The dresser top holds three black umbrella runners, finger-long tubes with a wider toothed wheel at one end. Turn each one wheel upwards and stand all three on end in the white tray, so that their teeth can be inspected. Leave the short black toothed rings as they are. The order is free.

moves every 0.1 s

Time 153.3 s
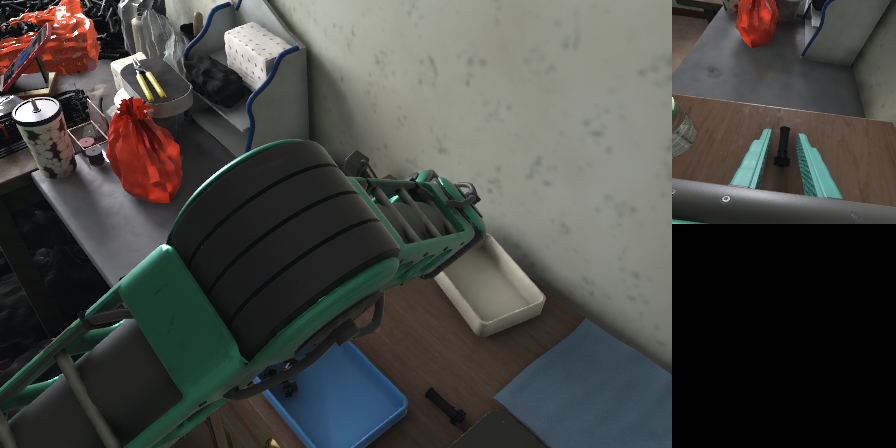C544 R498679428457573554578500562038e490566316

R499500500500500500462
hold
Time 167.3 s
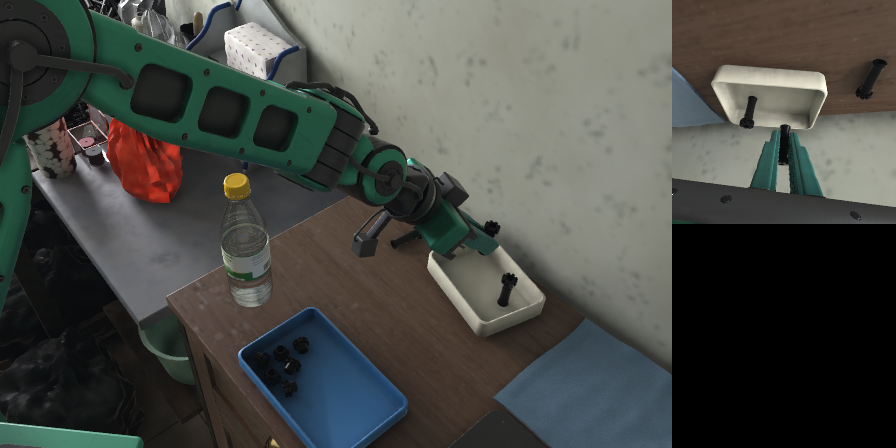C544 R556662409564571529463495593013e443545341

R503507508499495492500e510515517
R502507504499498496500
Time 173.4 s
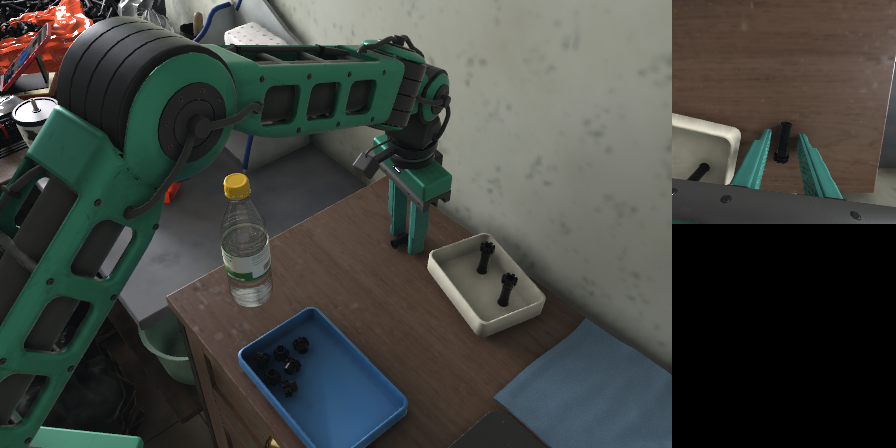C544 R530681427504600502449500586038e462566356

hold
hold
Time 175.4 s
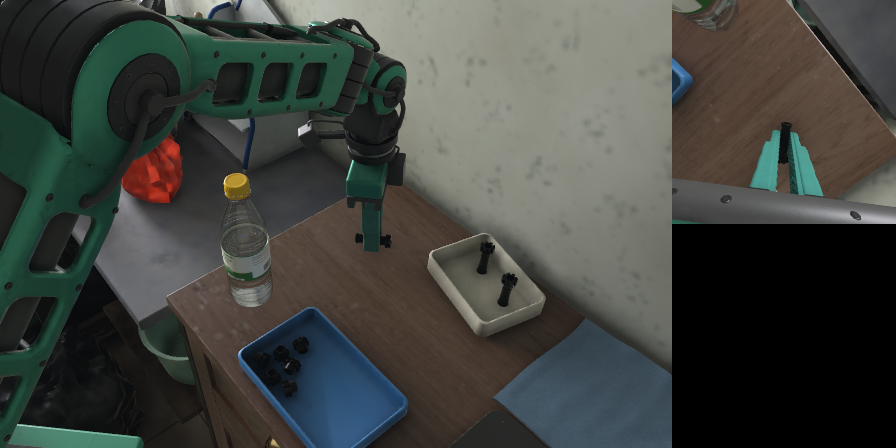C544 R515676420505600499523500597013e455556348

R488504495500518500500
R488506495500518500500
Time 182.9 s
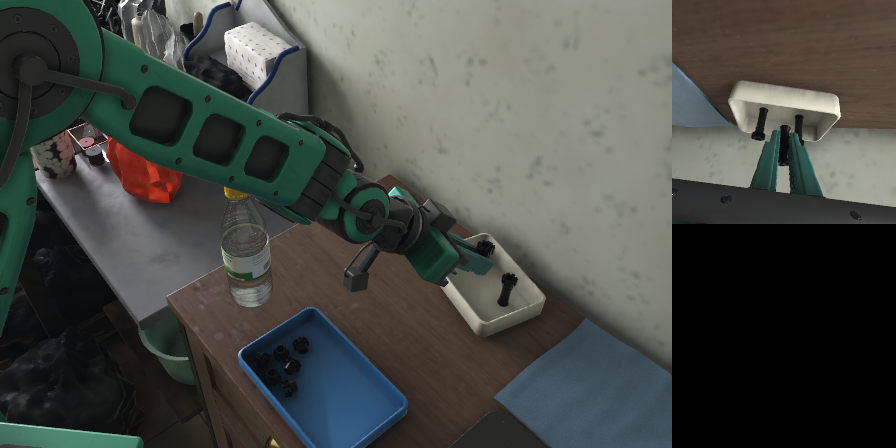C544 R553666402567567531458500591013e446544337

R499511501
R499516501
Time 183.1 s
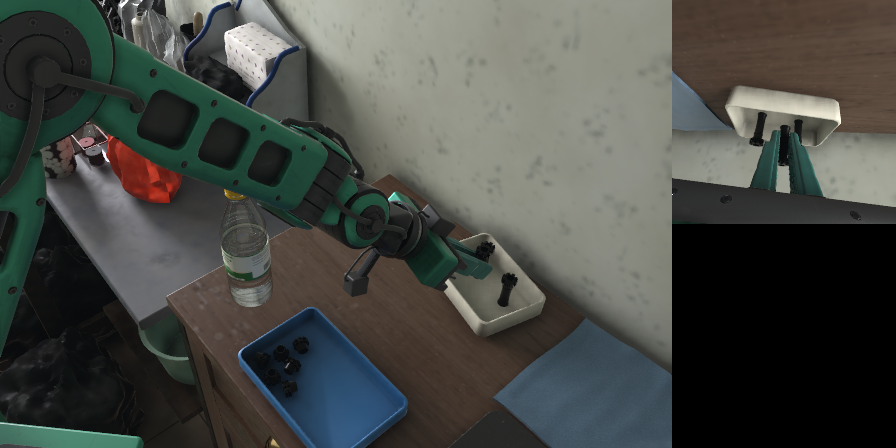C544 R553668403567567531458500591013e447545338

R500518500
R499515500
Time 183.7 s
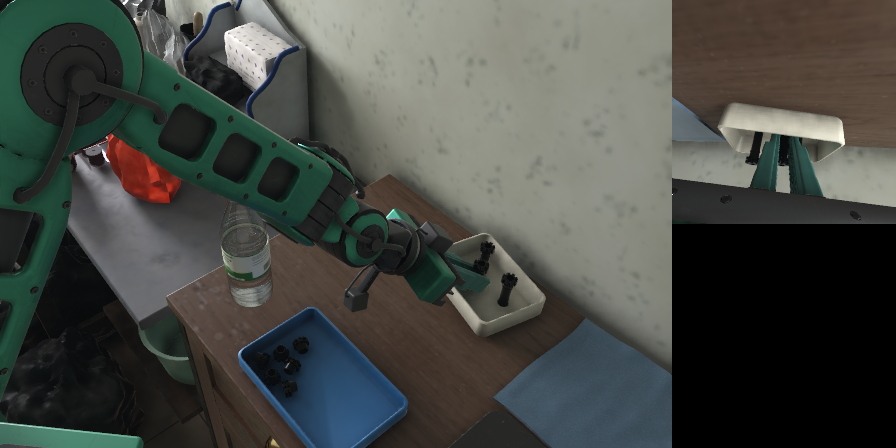C544 R554675403567567531458500591013e450548342

hold
R499499500500500500500
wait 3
R499499500500500500512
hold
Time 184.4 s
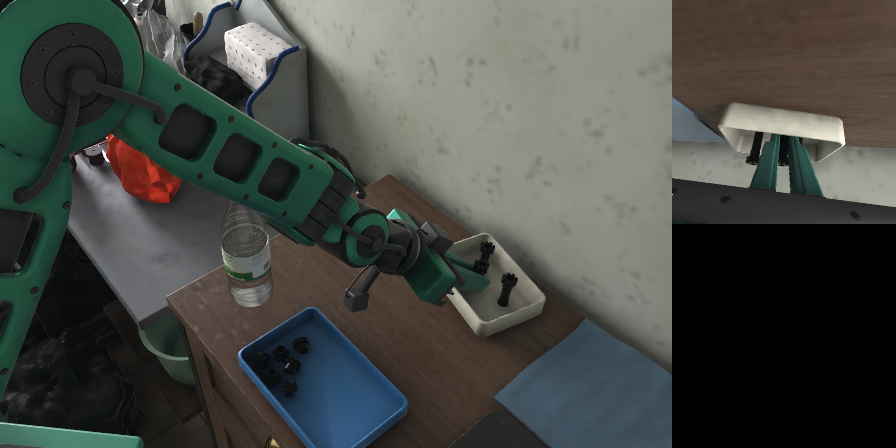C544 R554675402567567531458500591013e450548341

hold
hold
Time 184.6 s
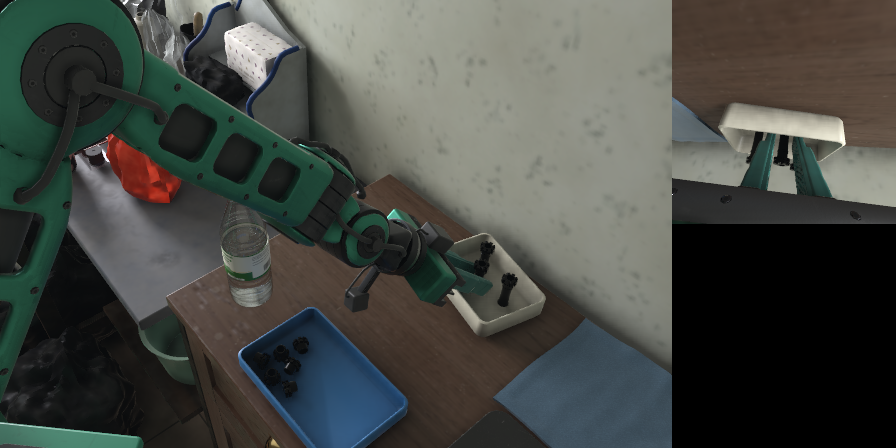C544 R554675402567567531458500591025e450548341

hold
R495496499
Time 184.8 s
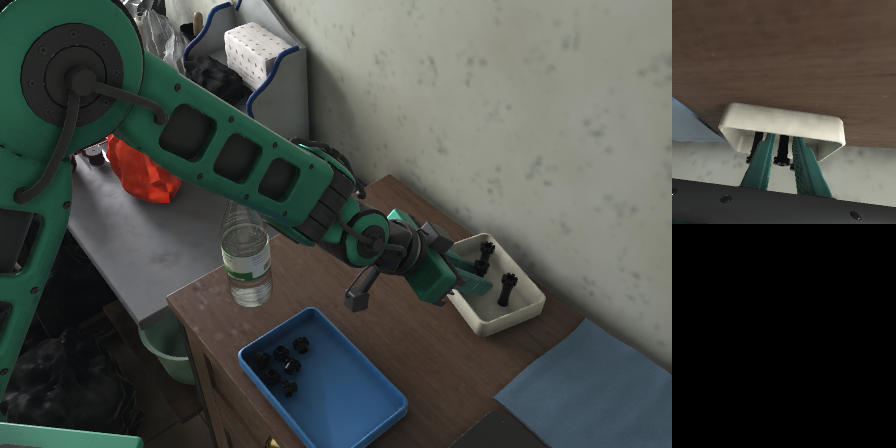C544 R554675402567567531458500591025e450548341

R491492497
R486487495
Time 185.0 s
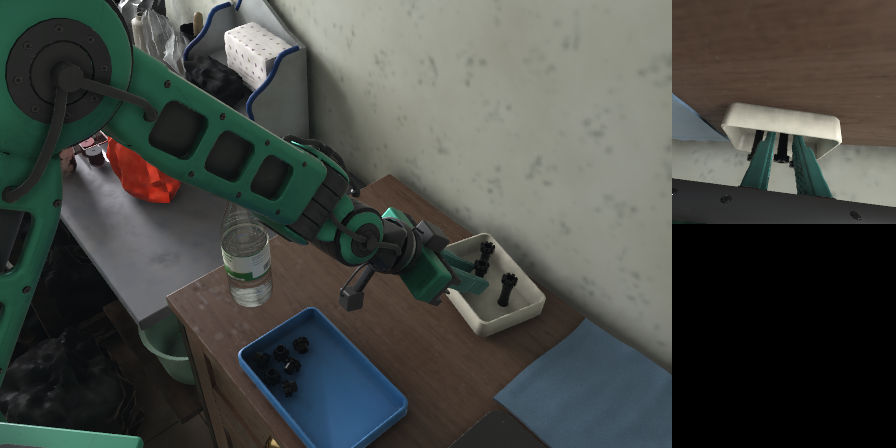C544 R552674402567567531458500591025e449547340

R484483493500500500540
R482479492500500500540
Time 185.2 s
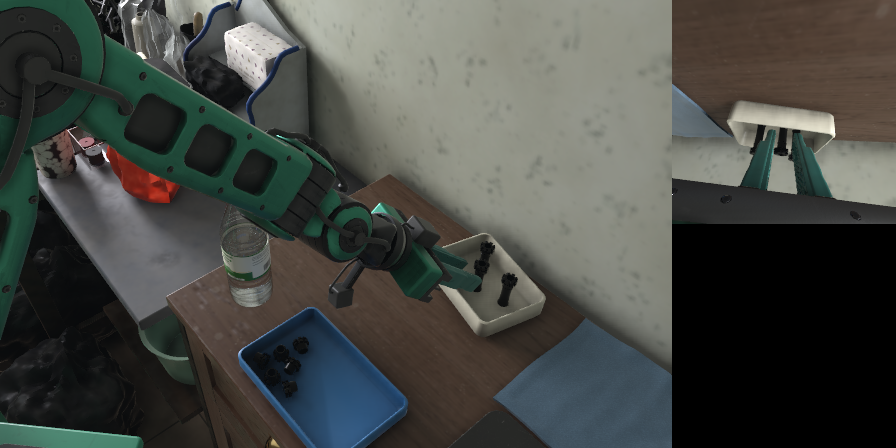C544 R548669400567567532458499591025e446544337

R483475492500500500540
R483468492499500500540
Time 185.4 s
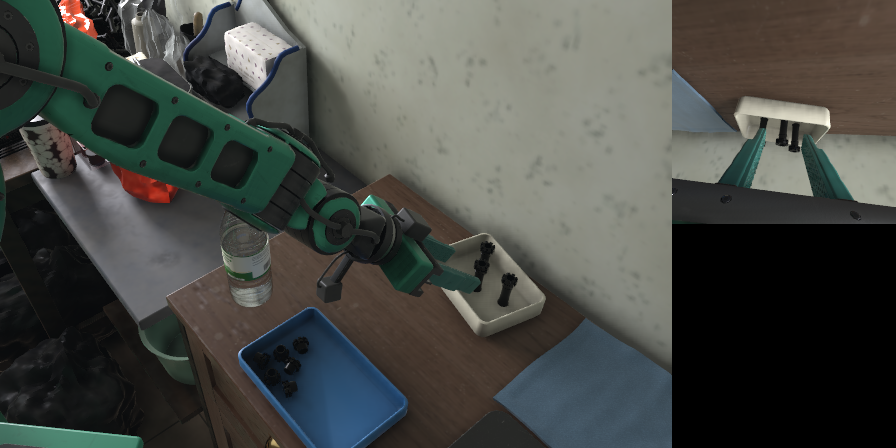C544 R545664398567567532458499591064e442540333

R484463493499500500538
R486465494
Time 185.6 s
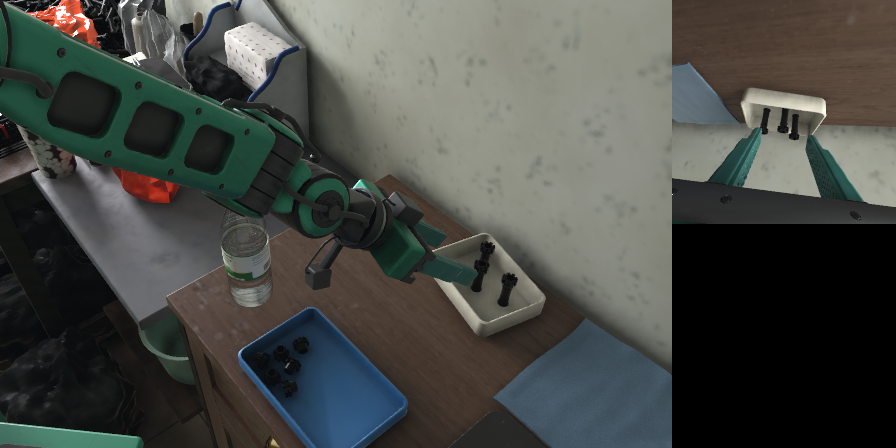C544 R541656397567567532458500591065e437536328

R489470495
R492479497
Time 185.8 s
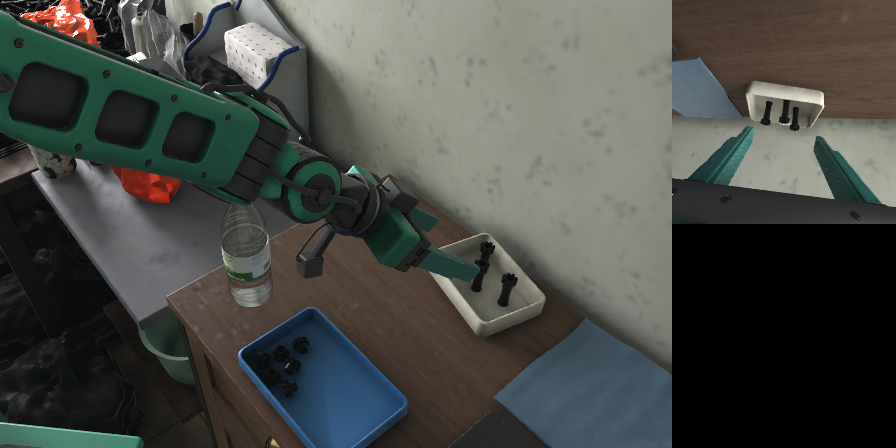C544 R539650396567567531458500591090e434534323

R494485499
R496492500
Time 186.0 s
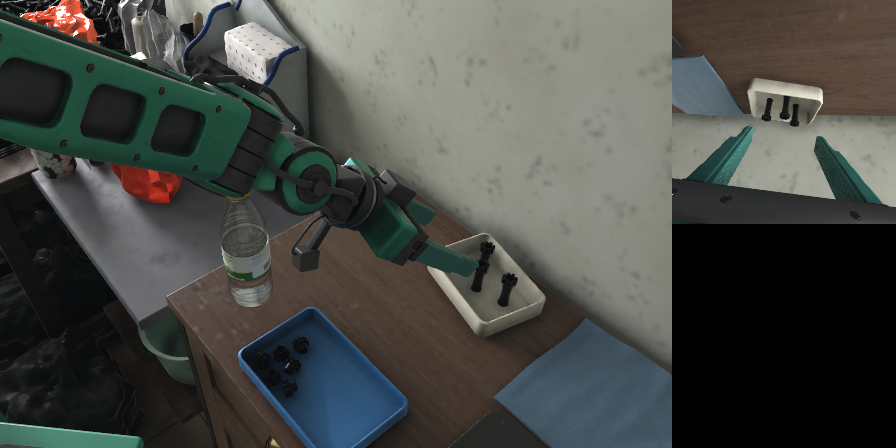C544 R539648396567567531458500591090e432532321

R497496500
hold
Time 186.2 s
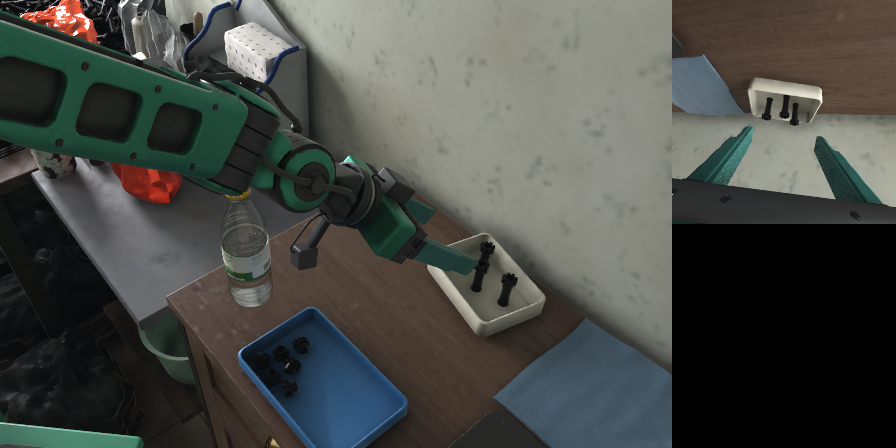C544 R538648395567567531458500591090e432532321

hold
hold
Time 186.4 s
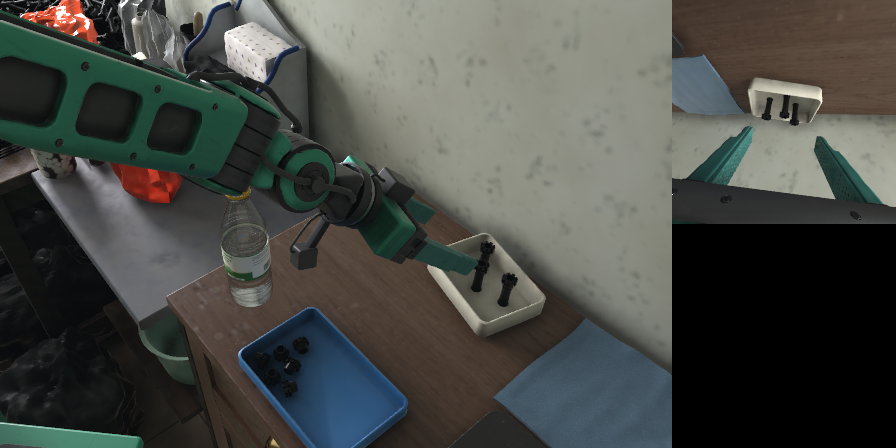C544 R538648395567567531458500591090e432532321

hold
hold
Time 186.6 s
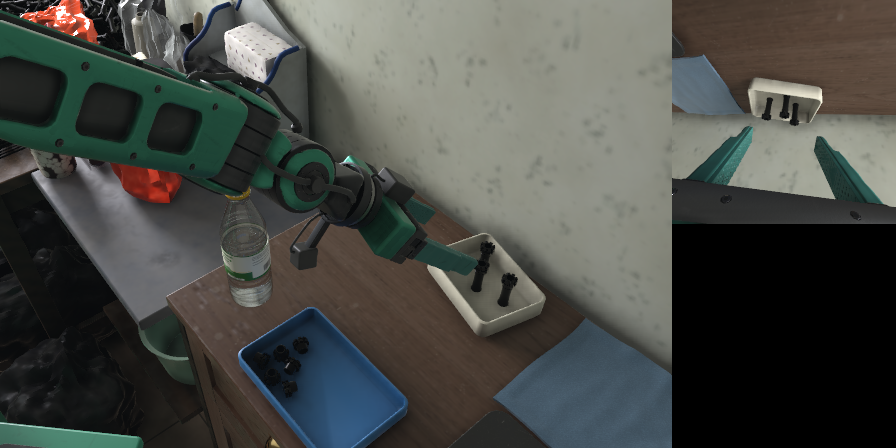C544 R538648395567567531458500591090e432532321

hold
hold
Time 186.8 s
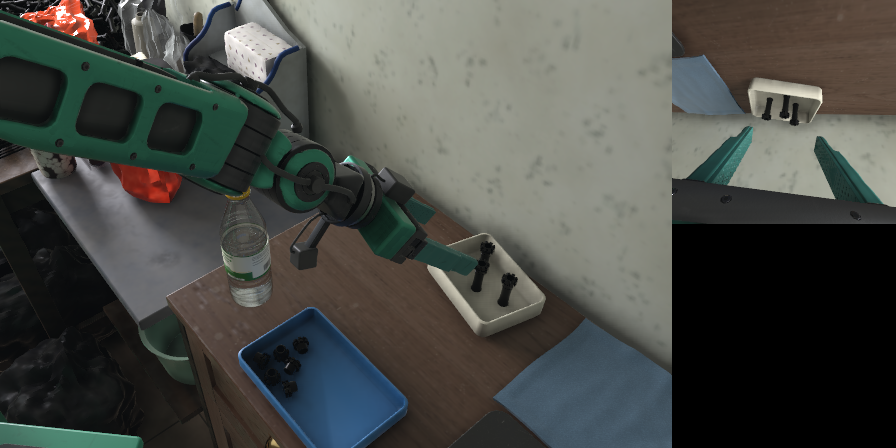C544 R538648395567567531458500591090e432532321

done
